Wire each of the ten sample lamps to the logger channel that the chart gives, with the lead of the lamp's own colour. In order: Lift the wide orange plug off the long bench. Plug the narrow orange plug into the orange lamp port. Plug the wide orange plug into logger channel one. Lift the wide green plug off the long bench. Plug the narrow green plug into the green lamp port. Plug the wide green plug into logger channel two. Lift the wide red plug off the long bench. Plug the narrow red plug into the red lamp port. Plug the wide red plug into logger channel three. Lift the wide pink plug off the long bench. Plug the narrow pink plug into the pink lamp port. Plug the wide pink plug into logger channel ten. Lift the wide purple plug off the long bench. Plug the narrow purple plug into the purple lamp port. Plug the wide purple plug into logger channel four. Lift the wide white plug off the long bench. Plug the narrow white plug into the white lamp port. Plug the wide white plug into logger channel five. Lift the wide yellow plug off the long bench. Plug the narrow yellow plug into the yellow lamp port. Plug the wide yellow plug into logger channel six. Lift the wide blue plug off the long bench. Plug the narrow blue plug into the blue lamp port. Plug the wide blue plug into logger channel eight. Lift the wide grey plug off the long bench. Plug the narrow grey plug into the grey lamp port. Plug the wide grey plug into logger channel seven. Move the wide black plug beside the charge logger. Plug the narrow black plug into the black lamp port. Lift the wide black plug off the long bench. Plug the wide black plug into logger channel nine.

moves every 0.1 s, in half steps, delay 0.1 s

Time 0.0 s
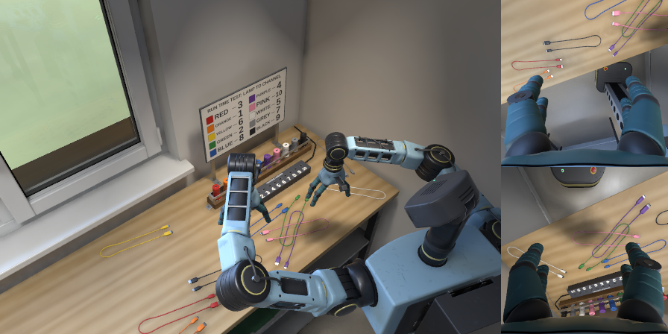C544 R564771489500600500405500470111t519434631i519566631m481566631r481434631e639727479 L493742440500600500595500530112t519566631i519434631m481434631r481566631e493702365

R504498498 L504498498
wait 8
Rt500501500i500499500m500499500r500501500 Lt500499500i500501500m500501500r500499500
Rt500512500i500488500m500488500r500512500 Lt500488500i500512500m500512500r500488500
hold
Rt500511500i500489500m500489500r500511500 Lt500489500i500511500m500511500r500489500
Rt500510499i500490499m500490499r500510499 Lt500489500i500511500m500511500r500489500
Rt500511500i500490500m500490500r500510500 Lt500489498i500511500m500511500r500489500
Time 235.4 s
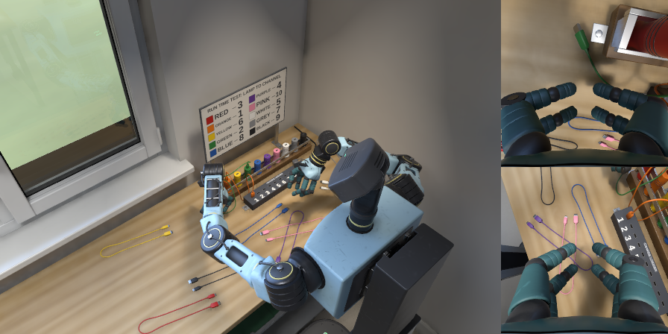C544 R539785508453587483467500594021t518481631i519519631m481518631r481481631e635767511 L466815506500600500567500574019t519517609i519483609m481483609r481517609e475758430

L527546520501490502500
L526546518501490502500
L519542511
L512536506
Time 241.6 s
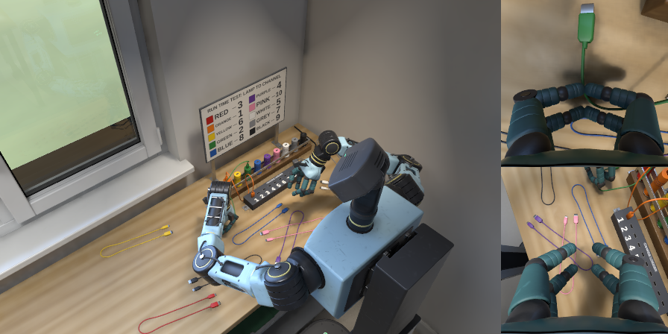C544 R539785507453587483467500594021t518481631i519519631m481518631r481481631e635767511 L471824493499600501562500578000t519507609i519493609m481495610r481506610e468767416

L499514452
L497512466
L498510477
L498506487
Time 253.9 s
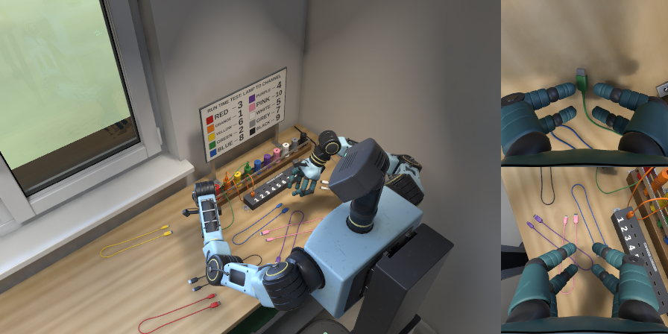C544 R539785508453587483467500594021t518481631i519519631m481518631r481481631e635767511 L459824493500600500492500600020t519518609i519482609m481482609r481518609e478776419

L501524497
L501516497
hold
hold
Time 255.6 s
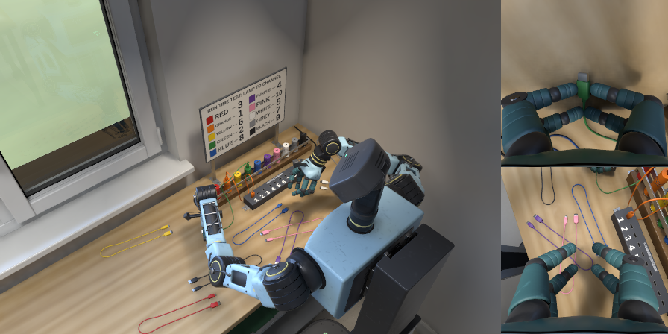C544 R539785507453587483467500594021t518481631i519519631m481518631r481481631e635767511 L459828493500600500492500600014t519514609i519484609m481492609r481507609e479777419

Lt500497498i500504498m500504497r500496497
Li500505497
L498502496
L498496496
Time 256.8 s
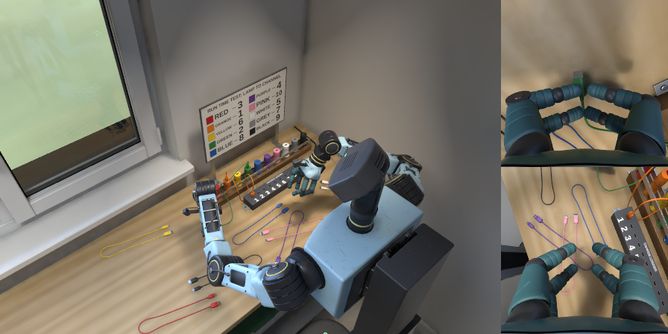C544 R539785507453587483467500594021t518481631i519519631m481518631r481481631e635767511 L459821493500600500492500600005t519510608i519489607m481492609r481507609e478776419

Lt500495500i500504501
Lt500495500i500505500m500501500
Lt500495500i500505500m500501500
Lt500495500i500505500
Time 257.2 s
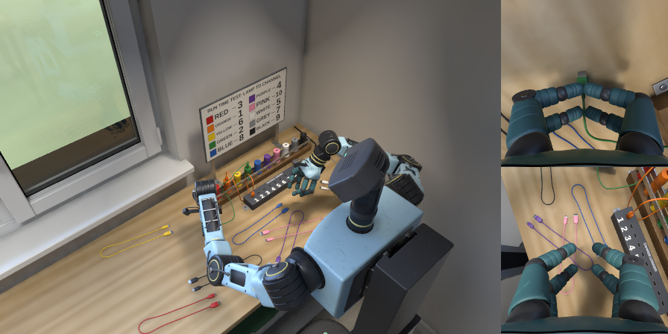C544 R539785508453587483467500594021t518481631i519519631m481518631r481481631e635767511 L459821493500600500492500600000t519506609i519492609m481491609r481508609e478776419

Lt500495499i500506499
Li500507498
Lt500497497i500504496m500502499r500498499
Lt500495496i500507494m500505497r500495497
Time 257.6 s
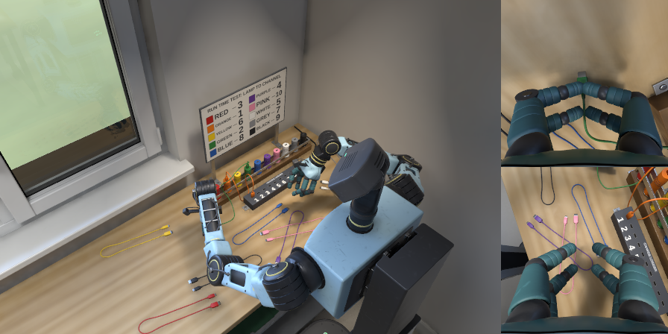C544 R539785508453587483467500594021t518481631i519519631m481518631r481481631e635767511 L459821493500600500492500600000t519504611i519493612m481491609r481509609e478776419

hold
Lt500495496
hold
hold
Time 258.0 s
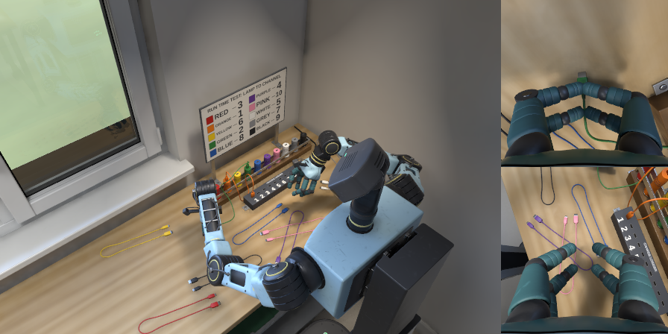C544 R539785508453587483467500594021t518481631i519519631m481518631r481481631e635767511 L459821493500600500492500600000t519504611i519493611m481492609r481507609e478776419

hold
hold
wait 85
Rt500495500i500505500m500505500r500495500 L501492497501502502500t500495496i500508494m500505497r500495497
L502482499t500494495i500509493m500506496r500494496
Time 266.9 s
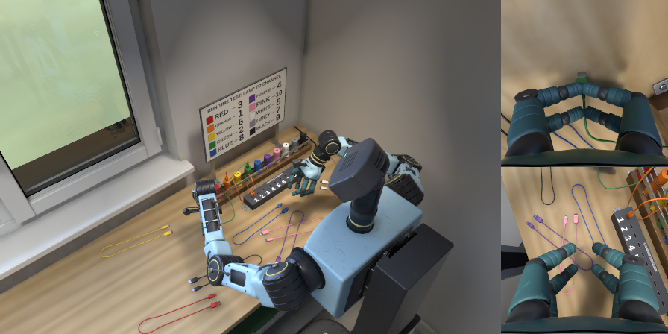C544 R539785508453587483467500594021t518481631i519519631m481518631r481481631e635767511 L459821493500600500492500600000t519504611i519493611m481493609r481507609e478776419

L504462498501508506500
L504444500500512509500
L508422503500524513500i500509493
L511404504501534517500
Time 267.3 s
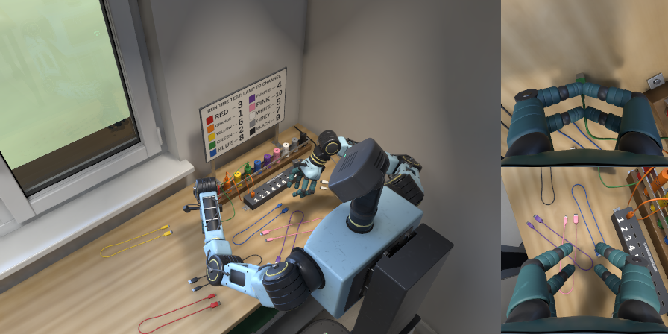C544 R539785508453587483467500594030t518476631i519523631m481523631r481477631e635767511 L459817493497600500495499600000t519504610i519493611m481493609r481507609e477776419

L514390507503550521500
L515384508507562523500
L518384509508574525500
L519386508510584526500
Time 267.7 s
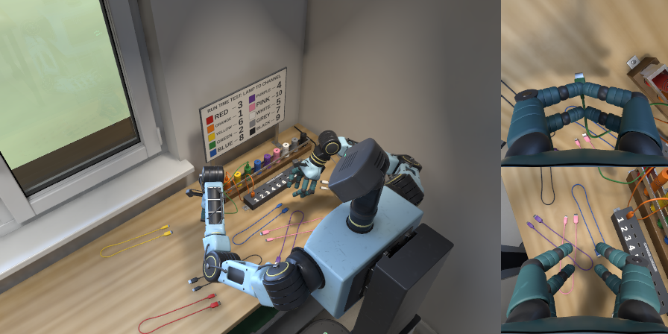C544 R539785508453587483467500594031t518476631i519523631m481523631r481477631e635767511 L460801494487599504518498598000t519504610i519493611m481493609r481507609e475772420

L523390507515590526500e465466486
L524396504518594525500
L525404501522598523500e455470461
L526412499526600518500e449470449
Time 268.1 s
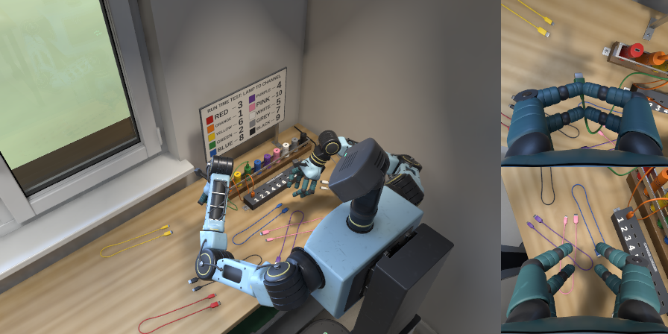C544 R539785508453587483467500594031t518476631i519523631m481523631r481477631e635767511 L463783496478595520561497579000t519504610i519493611m481493609r481507609e470767418

L528418493529604515500e452476441
L531422490533606513500e459486437
L531428485536604510500e470496437
L531434481537602504500
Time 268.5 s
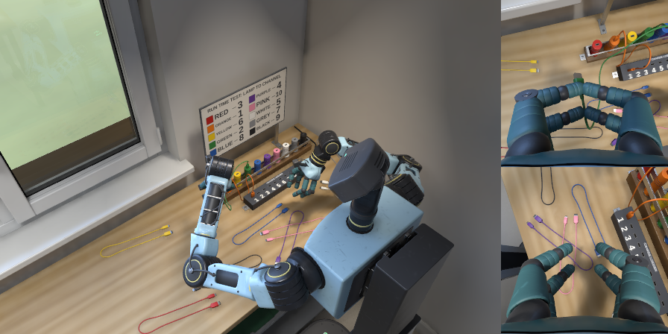C544 R539785508453587483467500594031t518476631i519523631m481523631r481477631e635767511 L468770496487589544594497535000t519504610i519493611m481493609r481507609e462764409

L528440476539596499500
L525446473540592492500
L523452469542588487500
L521458466542586480500r500494496
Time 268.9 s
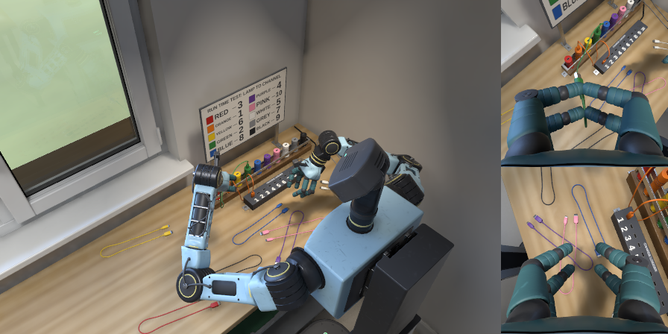C544 R539785507453587483467500594031t518476631i519523631m481523631r481477631e635767511 L473760493514578561598497481000t519504610i519493611m481493609r481507609e459765400

L519466465544582477500
L516470464546578476500
L513480463552572473500
L512488464557564471500
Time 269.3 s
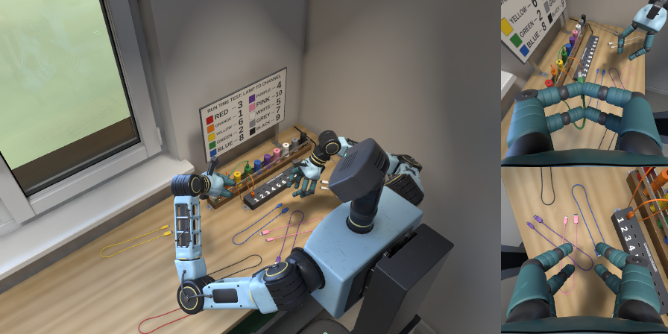C544 R539785507453587483467500594031t518476631i519523631m481523631r481477631e635767511 L477754488550560562579497439000t519504610i519493611m481493608r481507609e460769396

L507502463562554468500
R501498497498500501500 L504512467567548464500
R494494496492502502500 L500522467571542462500
R484490494479504503500 L498528468574538465500
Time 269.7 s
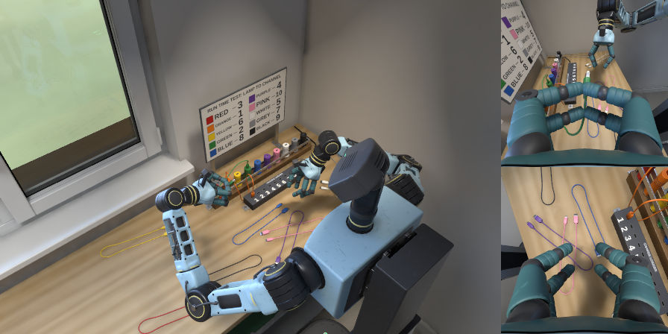C544 R539785507453587483467500594031t518476631i519523631m481523631r481477631e635767511 L479752483576531556556510418000t519504610i519493611m481493608r481507609e466777394

R466482489459510506500 L494532469578536474500
R451476486440514509500 L493534470585532488500
R436470482423520510500 L490536474595526508500e520510528
R431468480414522510500 L489536476603518526500e495492513
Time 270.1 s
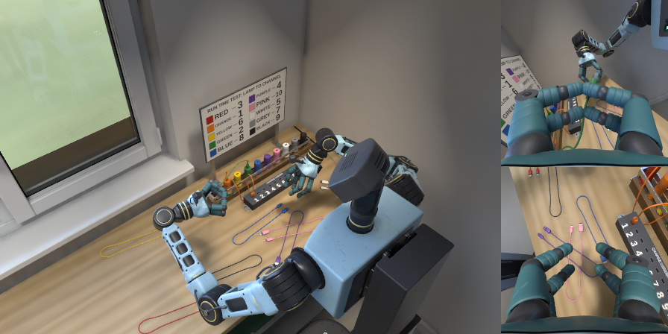C544 R535782506450581470470516594031t518476631i519523631m481523631r481477631e631770511 L479756478589498545542537417000t519504610i519493611m481493609r481507609e474785397

R425468478410526505500 L485538478610512541500e476478500
R424470476406528502500 L483538482612506549500e464470490
R424472474404530499500 L482536484603502549500e468472493
R425476472403530495500 L483530488589500544500e470472492
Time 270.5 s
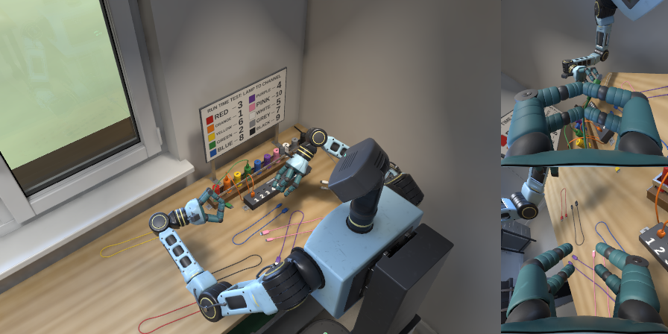C544 R523777503441558443481558579031t518476631i519523631m481523631r481477631e621776509 L477762474594491533526583450000t519504610i519493611m481493609r481507609e472783398

R424478470403530491500 L488522493566500533500e480480496
R423478468401532487500 L493514494544500523500
R421480464399532484500 L496508497525500515500
R422482462402532480500
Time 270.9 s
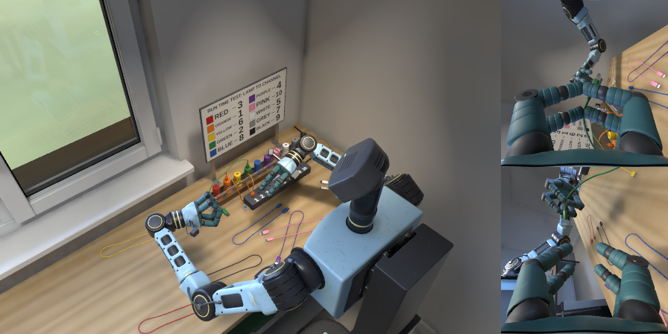C544 R510773498432526431493591541031t518476631i519523631m481523631r481477631e612784504 L474766473595496530508599489000t519504610i519493611m481493609r481507609e469780397

R424484461416526482500
R427486464435520484500
R431490466460514490500
R434494469
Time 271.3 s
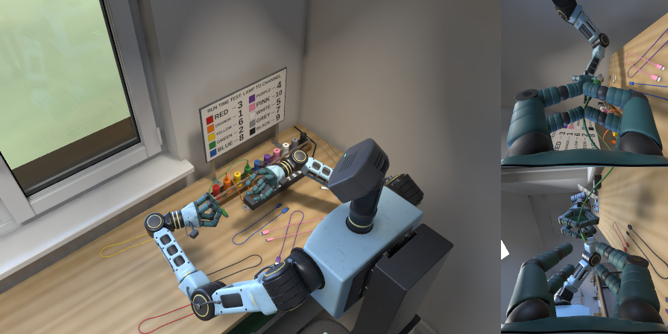C544 R497770493424500435506600494031t518476631i519523631m481523631r481477631e606790497 L474767473595498530504600494000t519504610i519493611m481493609r481507609e468779397

R436496473
R442496475
R453496480500502500500
R466496485
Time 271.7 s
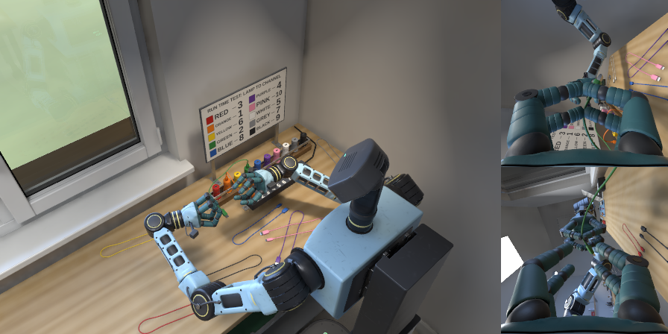C544 R487769489422496438508598484031t518476631i519523631m481523631r481477631e599790495 L474767473595498530504600494000t519504610i519493611m481493609r481507609e468779397

R482498491
hold
hold
hold
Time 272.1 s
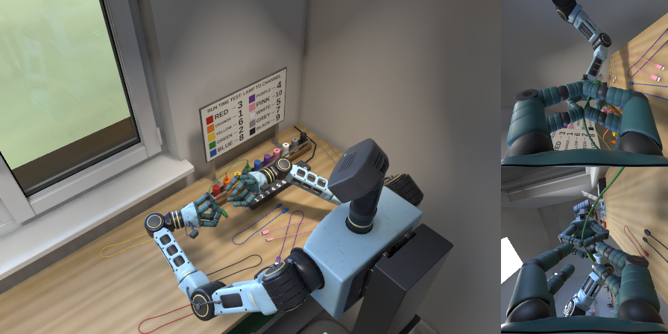C544 R482768487422496438508598484031t518476631i519523631m481523631r481477631e595790494 L474767473595498530504600494000t519504610i519493611m481493609r481507609e468779397

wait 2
L504498498
R504500500 L506498499
hold
R504498500
R504498500
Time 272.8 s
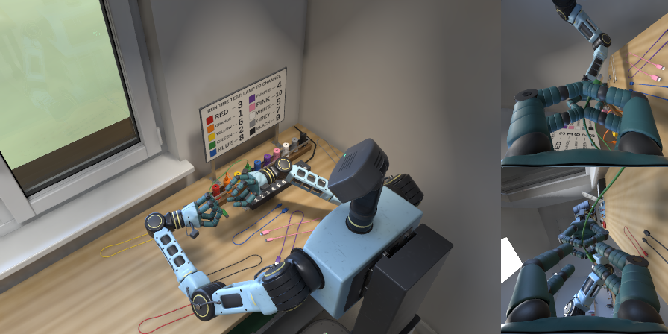C544 R482769487421496438507598484031t518476631i519523631m481523631r481477631e595790494 L474767473595498530504600494000t519504610i519493611m481493609r481507609e468780397

L502500499
hold
hold
hold
hold
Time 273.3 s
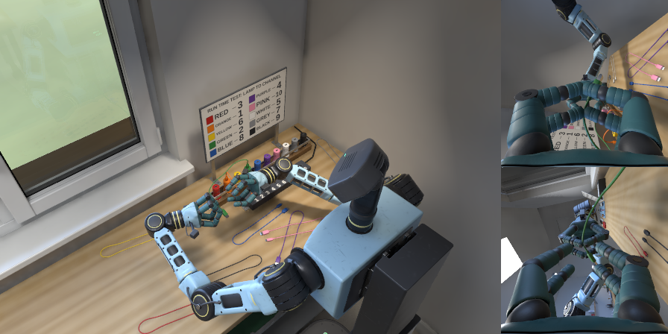C544 R482769487421496438507598484031t518476631i519523631m481523631r481477631e595790494 L474767473595498530504600494000t519504610i519493611m481493609r481507609e468780397

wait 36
R521500501t500504500i500495500m500495500r500505500
R540500505503500501500
R569498510511500508500t500504500i500495500m500495500
R586494513525500519500i500496499m500497499r500504499
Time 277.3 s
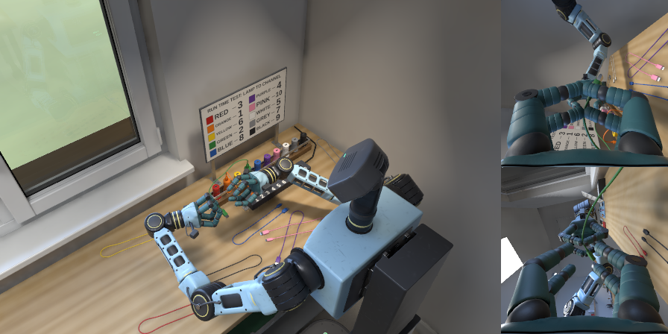C544 R484769487421496439508599485025t518479631i519521631m481521631r481479631e597790494 L474767473595498530504600494000t519504610i519493611m481493609r481507609e468780397

R576486515550500540500t500505499i500491497m500492498r500509497 L504498498504502505500
R555480514575498560500t500501500i500497499m500498499r500503499 L505498497509504509500e490486502
R531474510594498577500t500504499i500494498m500494498r500507498 L505498496519510522500
R519472507606498585500t500499500i500504501m500503501r500496501 L504500494529514533500e473464504
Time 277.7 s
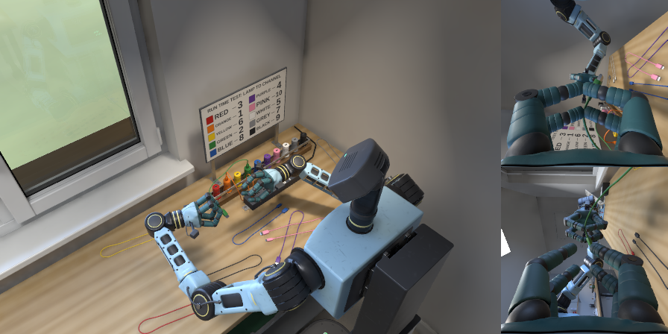C544 R496767489421497438491599506015t518483630i519514630m481515630r481486630e606792494 L474767473596499529503600496000t519504610i519493611m481493609r481507609e468779397

R512472503611500589500 L506500493540520547500e461450501
R513472500613502590500t500498501 L506500493549524561500e453436494
R512476497611502589500 L506498493557528568500e452430492
R509482491604500584500 L503498492561530573500e456432487
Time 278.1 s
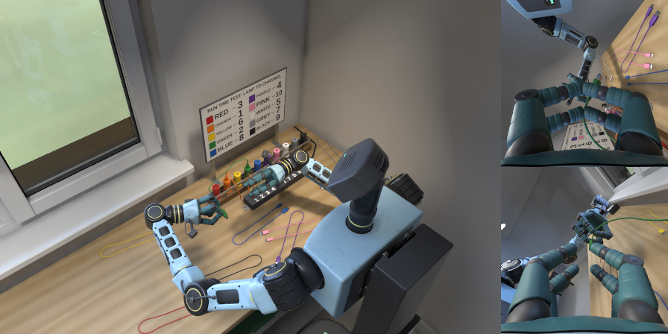C544 R498763490423498437452566558018t518482630i519517630m481517631r481483631e605792493 L475767472597515521482597515000t519504610i519493611m481493609r481507609e463773397

R496488482583500567500 L503498492562532575500
R483492473560500547500 L502496495562532575500
R468494464534500526500 L501494497562532575500
R459496460 L502492499562530575500
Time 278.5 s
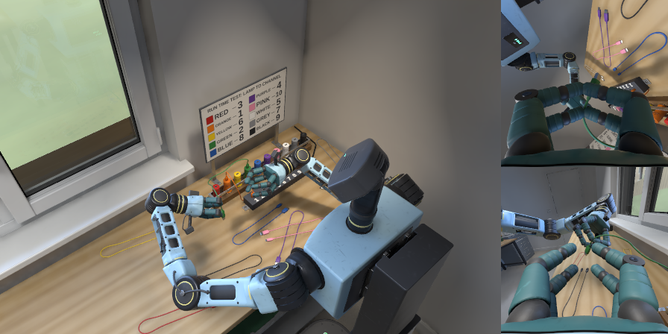C544 R498761488423500437437509577020t518481631i519518631m481518631r481482631e603793492 L475768471588545516453573550000t519504610i519493611m481493608r481507609e457764395

R463498464 L503490501561528573500e488482470
R471500472501500502500 L506490499559524565500
L512490501557514550500
R494500492 L518492500552504531500
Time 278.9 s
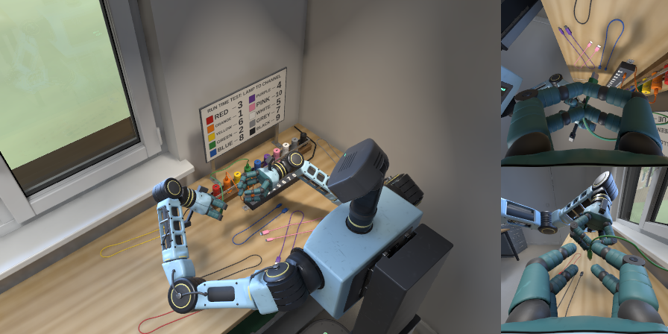C544 R492761483423501436436500577020t518482631i519518631m481518631r481482631e598793490 L475767471568570524443530577000t519504610i519493611m481493608r481507609e455761391

L521492501545494512500
L522496500536488496500e515532447
R502498499 L520498500525488488500e516532459
L517500499516490486500
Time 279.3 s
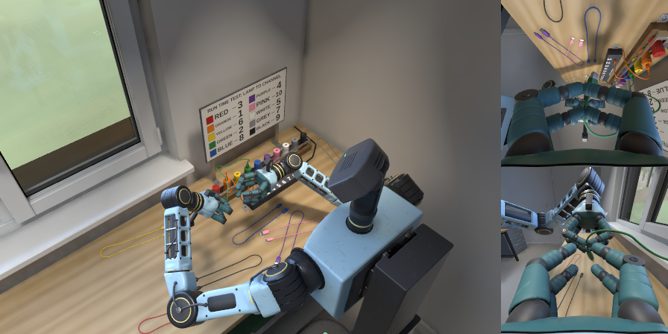C544 R491761482423500436436500577020t518482631i519518631m481518631r481482631e597793490 L477766472559569542440502580000t519504610i519493611m481493608r481507609e456764382

L511500499508492489500
L507500501504496494500
hold
hold
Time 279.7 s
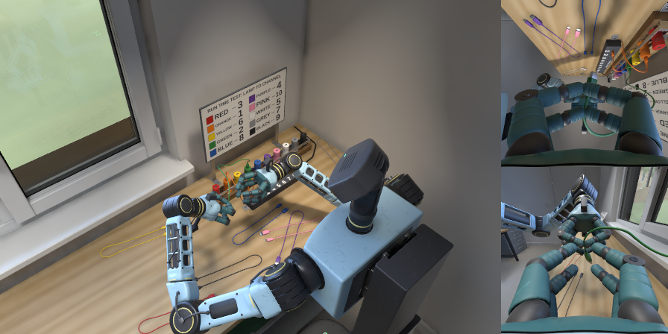C544 R490761482423500437437500577020t518482631i519518631m481518631r481482631e597793490 L479766472561562550437500577000t519504610i519493611m481493608r481507609e458767378

L504498498
hold
hold
hold
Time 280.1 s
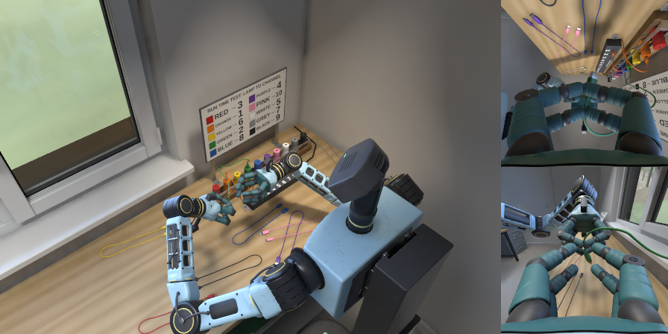C544 R490761482423500437437500577020t518482631i519518631m481518631r481482631e597793490 L479766472561561550437500577000t519504610i519493611m481493608r481507609e458767378

hold
hold
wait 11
R499502498500498509500t500501500
R496506497499494521500t500504499i500496499m500495499r500505499
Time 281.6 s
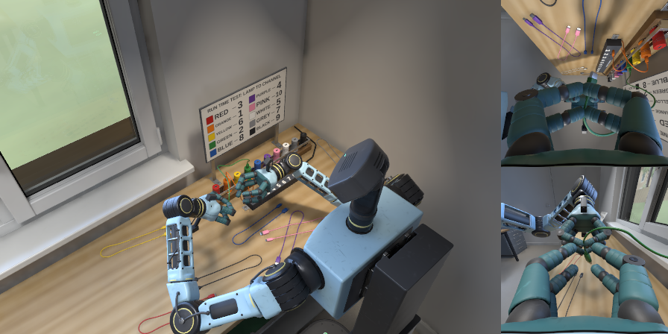C544 R490761482423500437437500577020t518482631i519518631m481518631r481482631e597793490 L479766472561561550437500577000t519504610i519493611m481493608r481507609e458767378

R489516496496488542500t500503500i500498500m500498500r500502500
R484522494495482560500t500503499i500496499m500496499r500504499
R478522491493480565500t500500501i500500501m500500501r500500501
R475516485493482561500t500502499i500497499m500496499r500504499
